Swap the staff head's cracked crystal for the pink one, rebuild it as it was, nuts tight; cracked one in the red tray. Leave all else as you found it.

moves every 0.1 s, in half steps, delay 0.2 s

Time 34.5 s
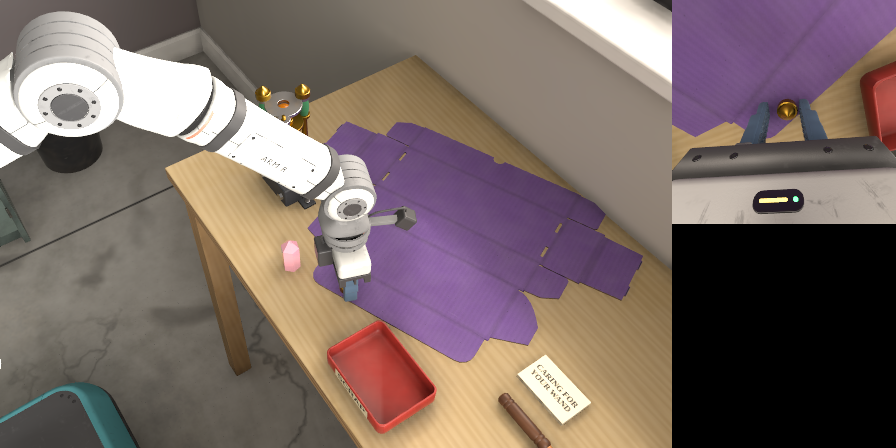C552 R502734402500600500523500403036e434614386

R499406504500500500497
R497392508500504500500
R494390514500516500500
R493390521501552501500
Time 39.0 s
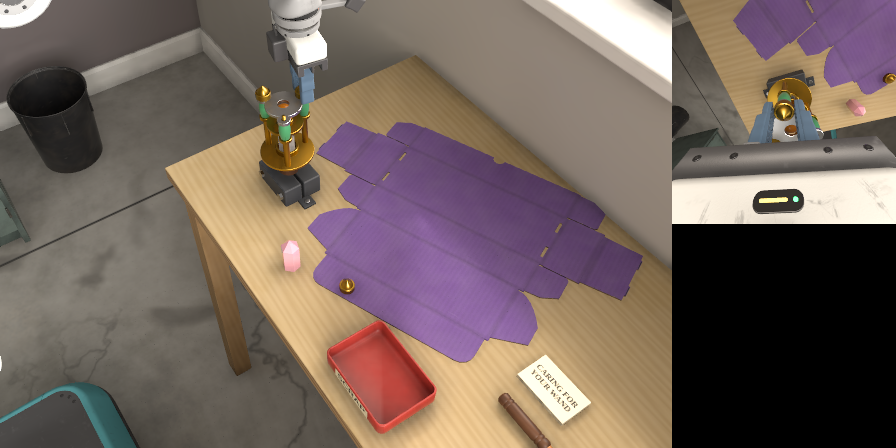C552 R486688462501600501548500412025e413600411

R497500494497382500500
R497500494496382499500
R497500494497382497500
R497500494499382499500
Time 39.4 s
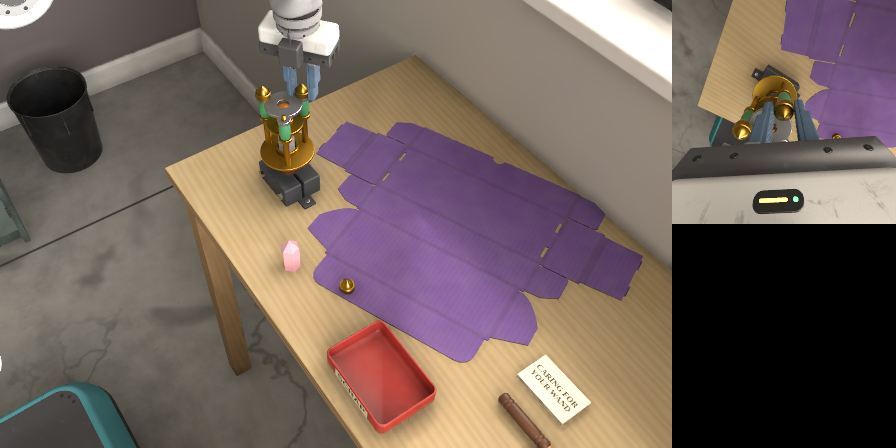C552 R486688463500600501599500487024e413600411

R499500496499382499500
R499500496499382499500
R499500496499380499500
R499500496499380499500
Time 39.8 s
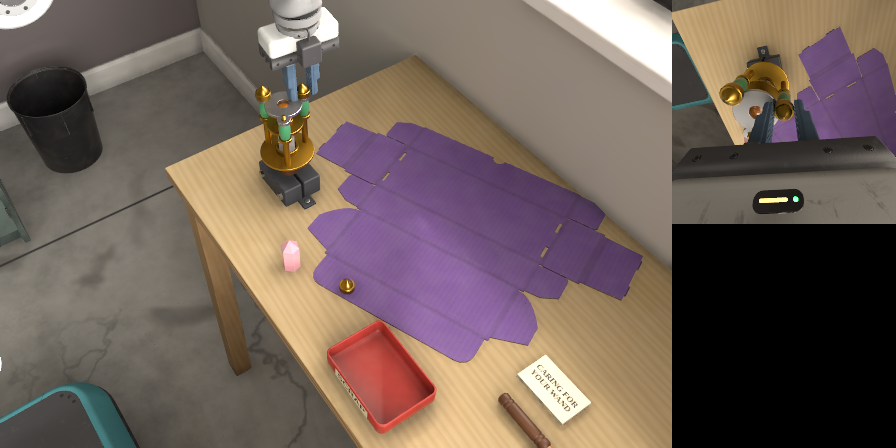C552 R485688462500600501576500564024e413600411

R499500496499382499500
R500500497499382499500
R500500497499390499500
R500500497499428499500
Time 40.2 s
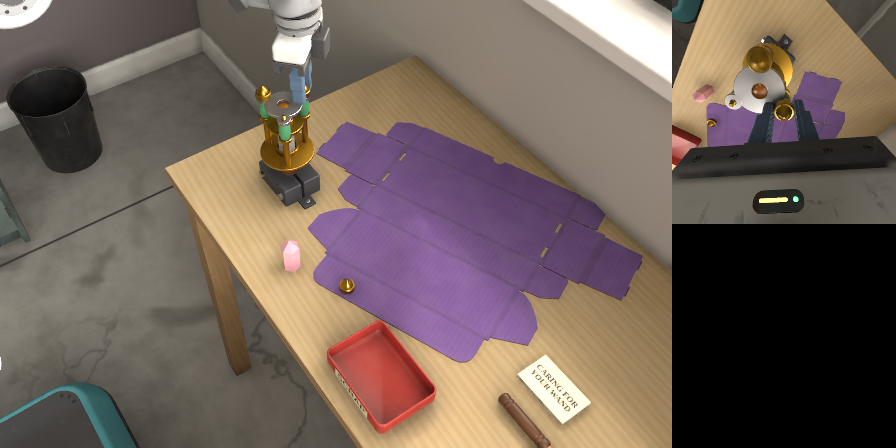C552 R485688462500600501503499600024e413600411

R500500497499470499500
hold
hold
R500500497500548500515
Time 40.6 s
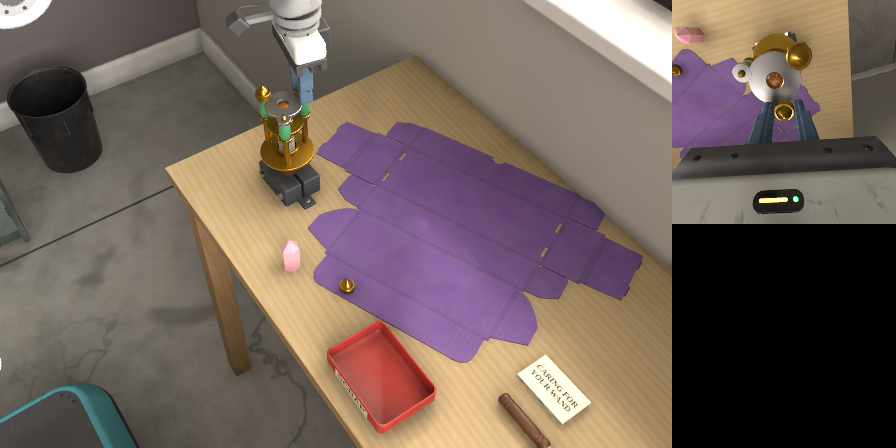C552 R485688462500600501462499592024e413600411

R500500497500594500507
R500500497499618501500
R500498500499618501500
R499500501500618500500
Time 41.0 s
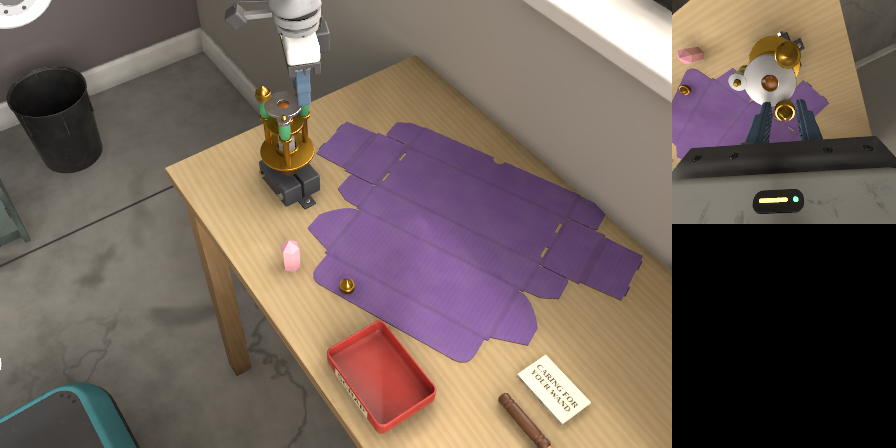C552 R485688462500600501491499600034e413600411

R500500500500618500500
R500498500501620501500
R500500500501620501500
R500500500500618500500
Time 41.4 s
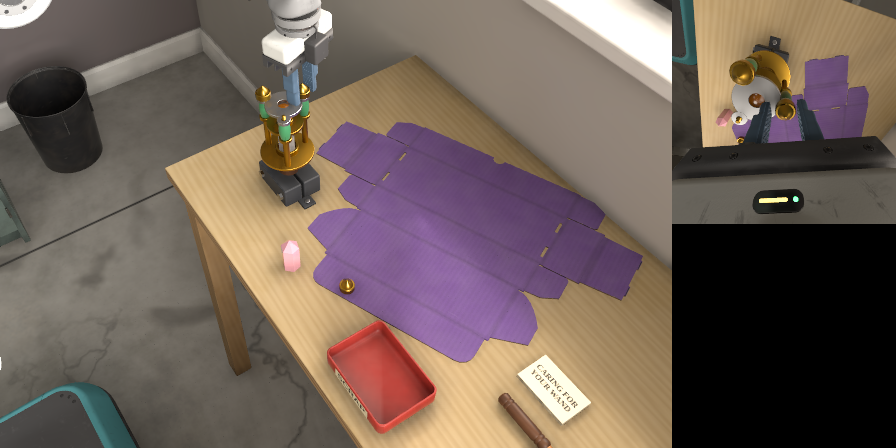C552 R485688462500600500568500574031e413600411

R499498499500618500500
R500498500501618501500
R500500500501618501500
R500500500500618500500
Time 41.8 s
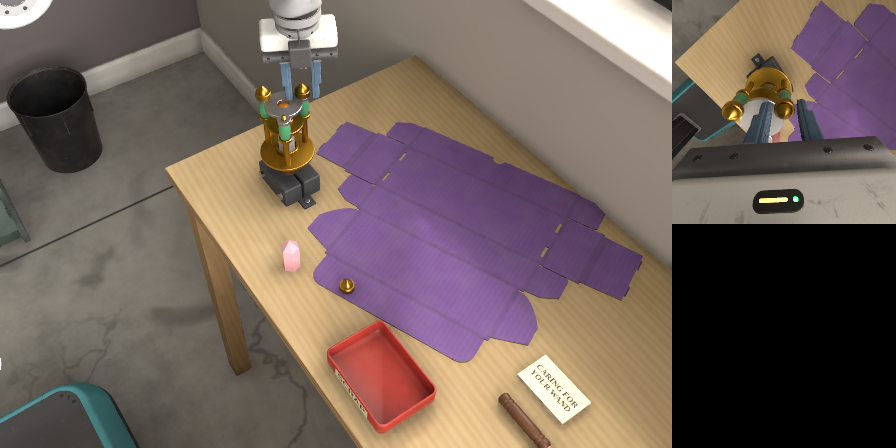C552 R485688462500600500600500499031e413600411

R499500501500618500500
R499498499501618501500
R499500499501618501500
R500500500501618501500
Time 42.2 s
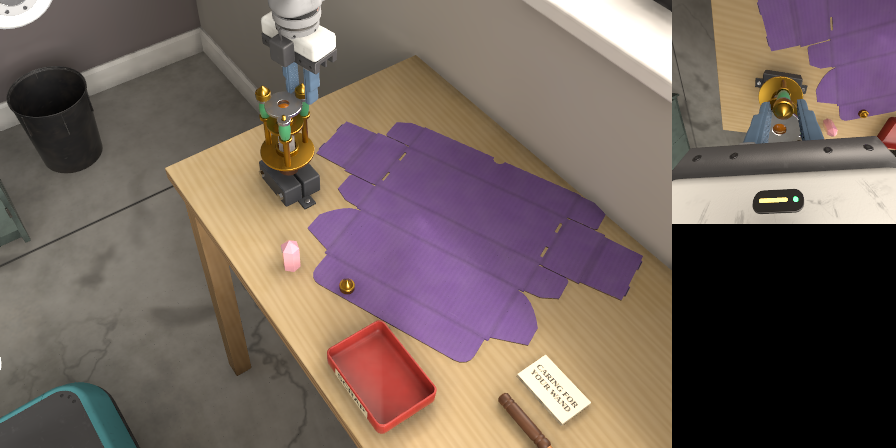C552 R485688462500600500567500425031e413600411

R499500501500618500500
R500498500500618500500
R500500500500618500500
R500500500501618501500
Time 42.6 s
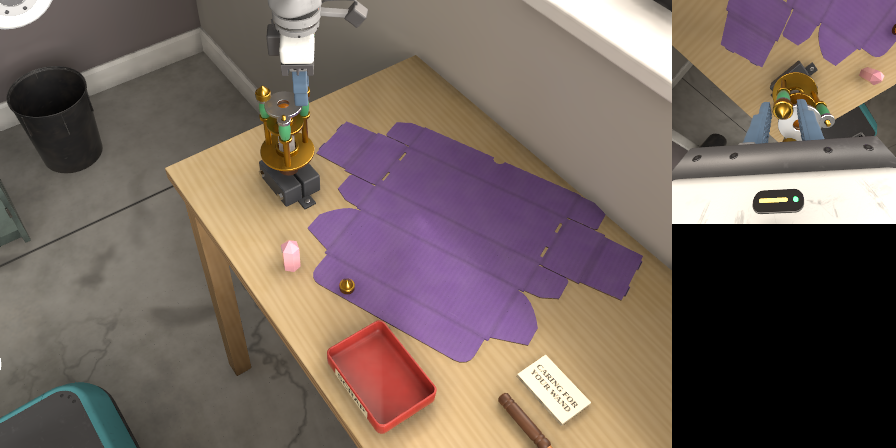C552 R485688462500600500490500401031e413600411

R500500500501620501500
R501498499503620500500
R499498499500618500500
R499500499500618500500
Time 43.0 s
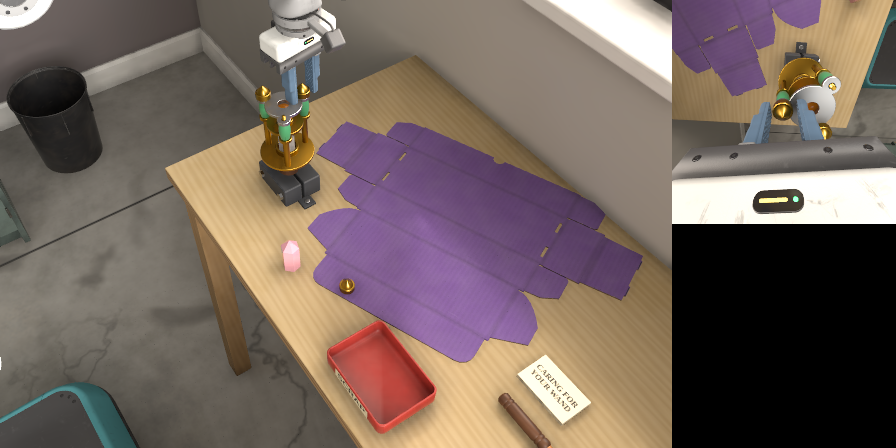C552 R485688462500600500413500450031e413600411

R500500500500618500500
R500500500501618501500
R500498500501602501485
R500500500500526500500
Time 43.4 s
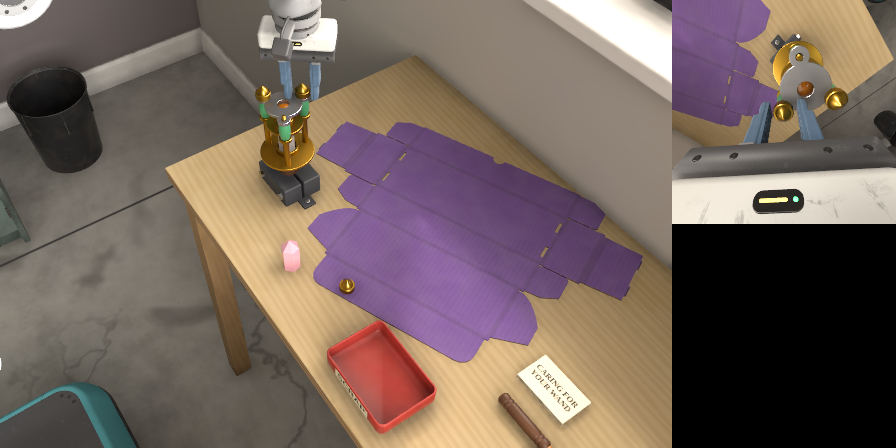C552 R485688462500600500402500520031e413600411

R500500500499440499500
R500500500499392499500
R500500500500382500500
R499500499500382500500
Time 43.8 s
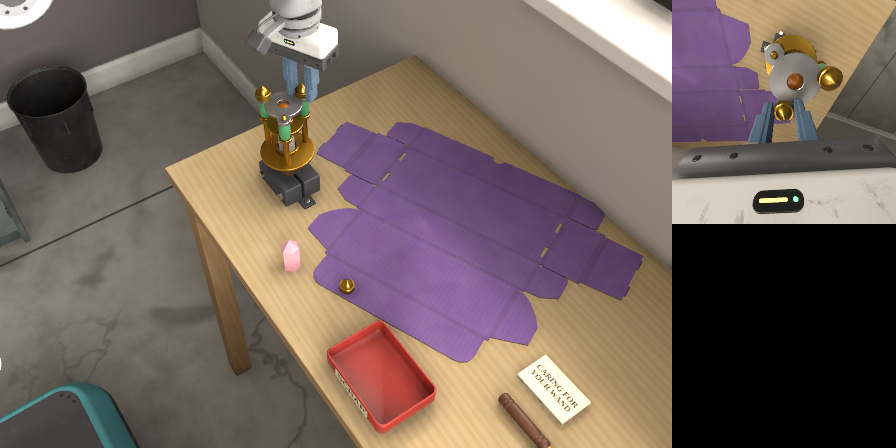C552 R485688462500600500405500532024e413600411

R497500500499382499500
R497500500499382499504
R497500500499380499500
R496500499500380500500
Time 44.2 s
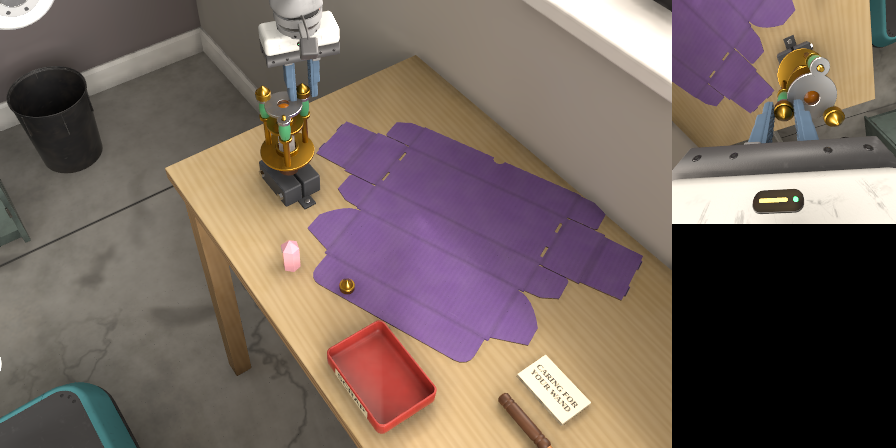C552 R486688462500600500408500461024e414600411

R496500499500382500500
R496500499500382500500
R496500499499382499500
R494500497499382499500
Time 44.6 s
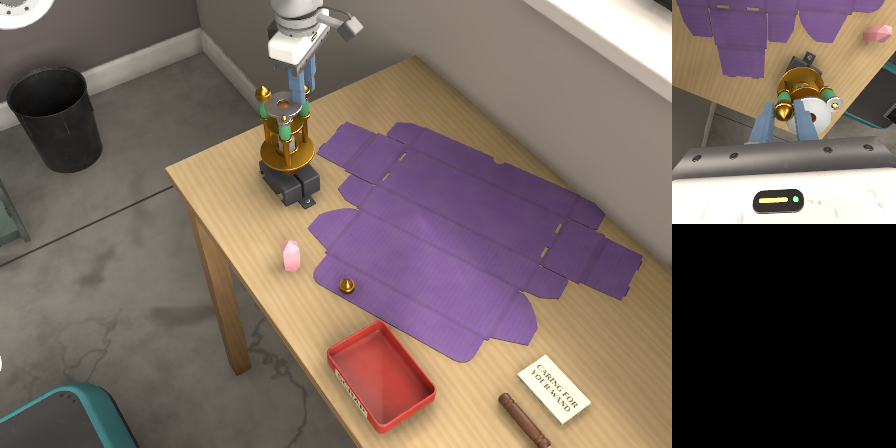C552 R486688462500600500467500406024e413600411

R494500497499382499500
R496500496497380500500
R496500496497380500500
R496500496497382500500
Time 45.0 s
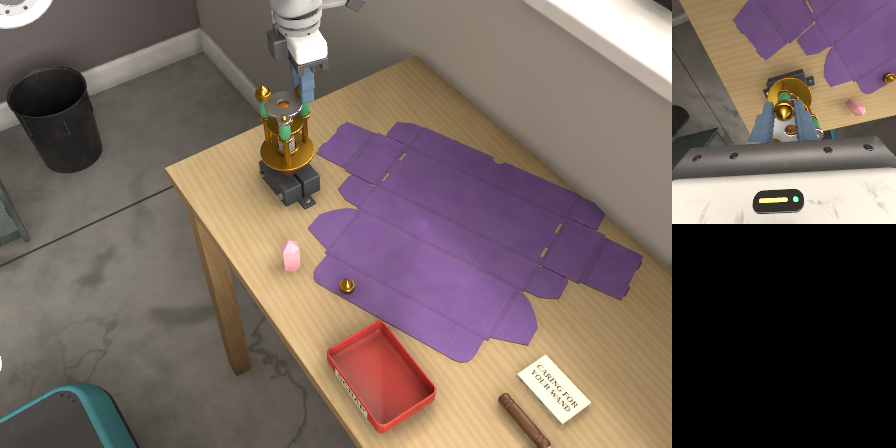C552 R486688462501600501557500418024e413600411

R497500494496382499500
R497500494497382497500
R497500494497382497500
R497500494499382499500
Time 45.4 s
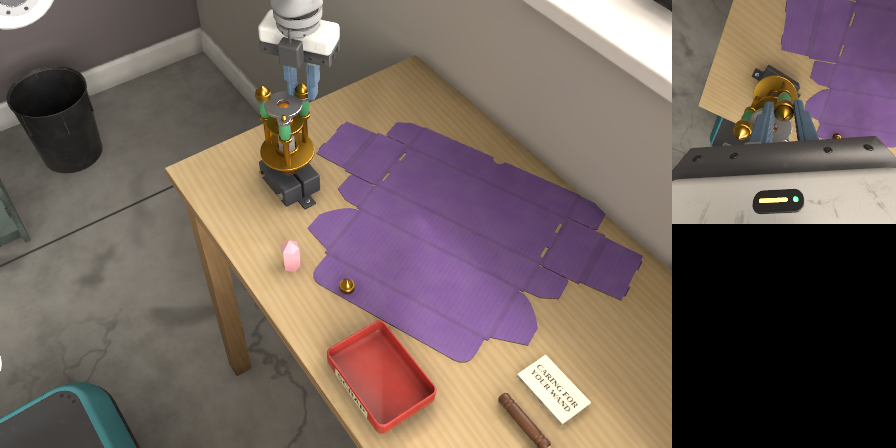C552 R486688463500600501597500477024e413600411

R499500493499382499500
R500500494497382497500
R500500494497382497500
R500500494497380497500
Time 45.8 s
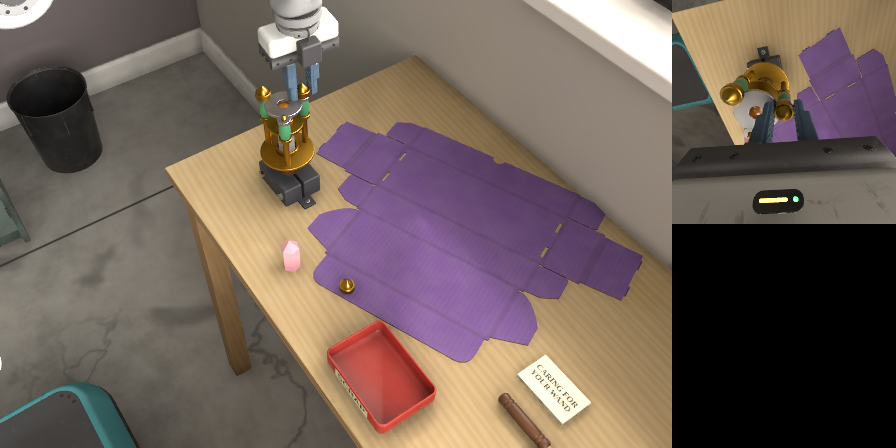C552 R485688463499600501583500556024e413600411

R500500494499380499500
R501500496499382499500
R500500497499390499500
R500500497499428499500
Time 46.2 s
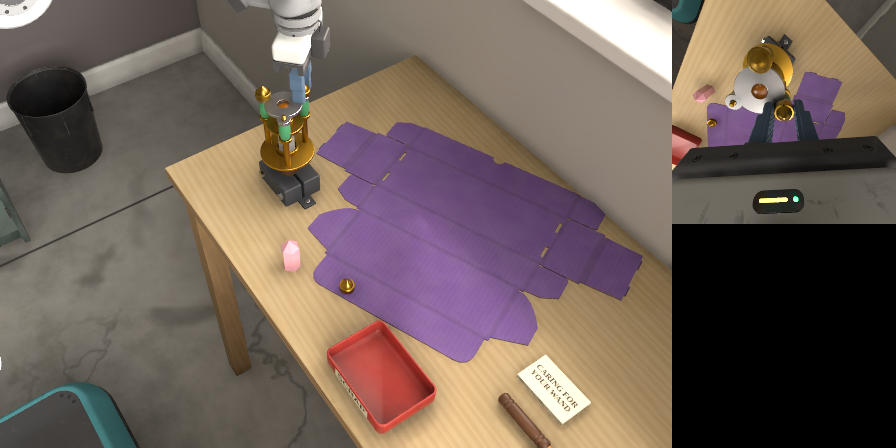C552 R485688462500600500503500600024e413600411

R500500497499470499500
hold
hold
R500500497500548500515
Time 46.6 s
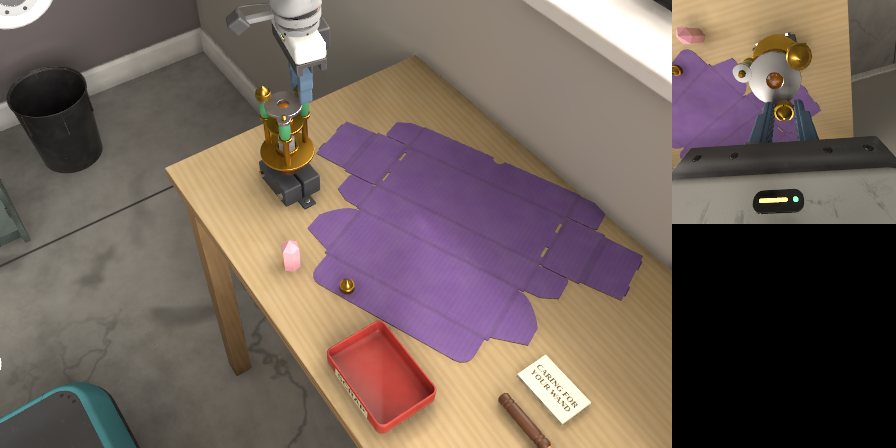C552 R485688462500600500462499592024e413600411

R500500497500594500508
R500500497500618500500
R500498500500618500500
R499498501500618500500
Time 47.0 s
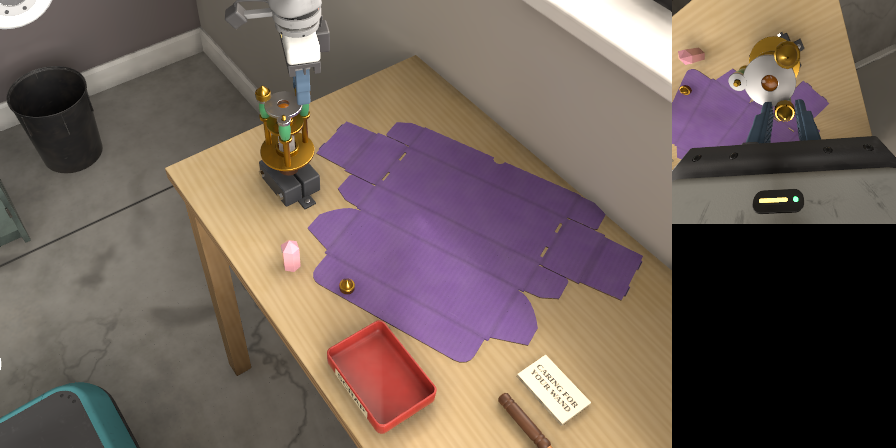C552 R485688462500600500491500600031e413600411

R500498500500618500500
R500500500501618501500
R500500500501618501500
R500500500501620501500
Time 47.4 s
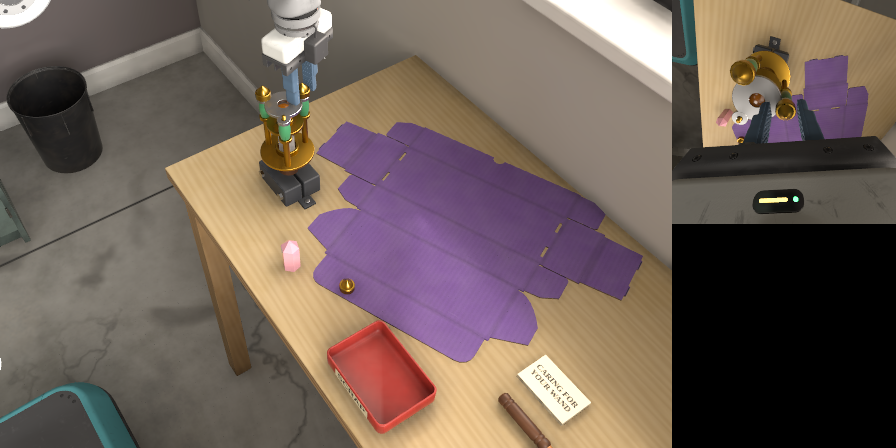C552 R485688462500600500575500566032e413600411

R500498500500620500500
R500498500500618500500
R500500500501618501500
R500500500501618501500
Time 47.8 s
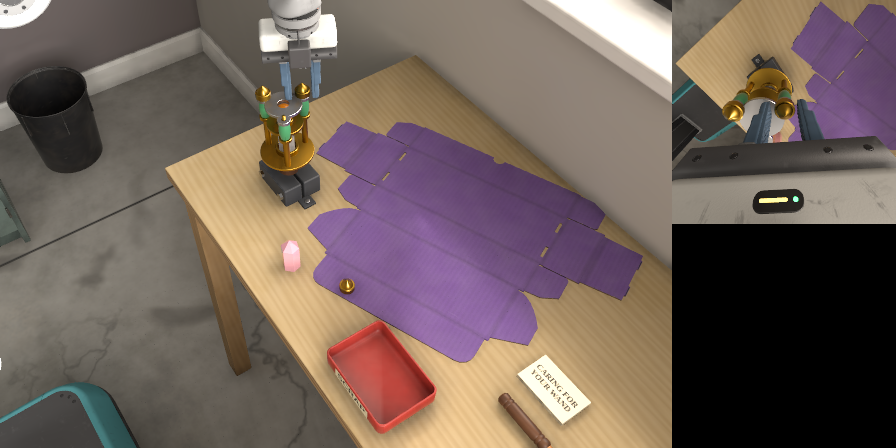C552 R485688462500600500600500499032e413600411

R500500500501618501500
R500498500501618501500
R499500499501618501500
R499500499501618501500
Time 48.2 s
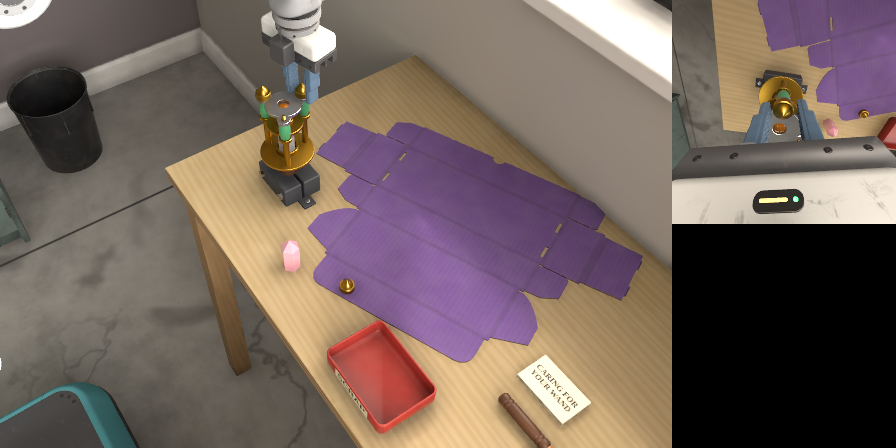C552 R485688462500600500558500419032e413600411

R500500500500618500500
R500498500500618500500
R500500500501618501500
R500500500501618501500
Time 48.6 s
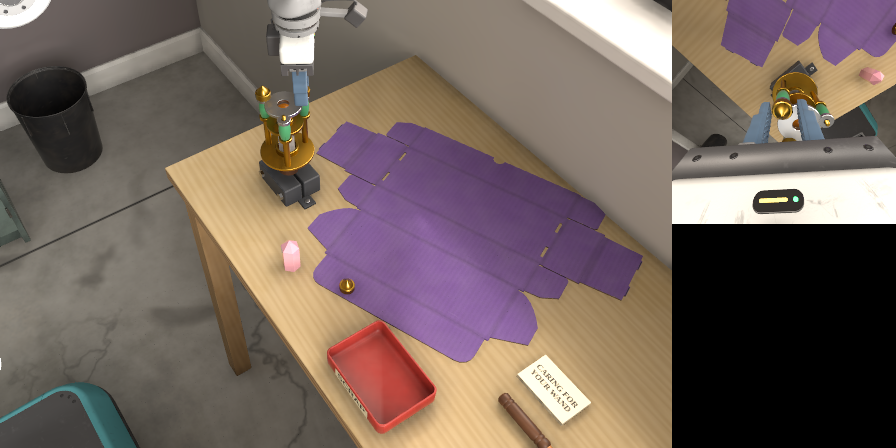C552 R485688462500600500489500401032e413600411

R500500500501618501500
R500498500500618500500
R499498499500618500500
R499498499501618501500
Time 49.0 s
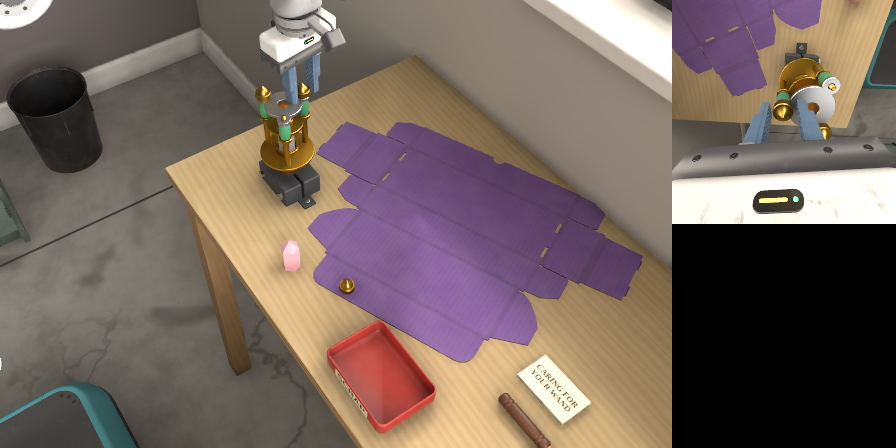C552 R485688462500600500419500441032e413600411

R500500500501618501500
R500500500500620500500
R500500500500604500485
R499500501500526500500
